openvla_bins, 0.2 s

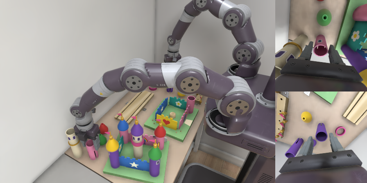R 218 -124 1236, 3 80 60, -99 10 -9, 55. L -210 241 865, 4 81 59, 94 17 -29, 54. Base. Camera 784, -3 -81 -59

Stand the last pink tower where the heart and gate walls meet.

128 128 128 128 128 128 148 128 128 128 128 128 128 109 128 128 128
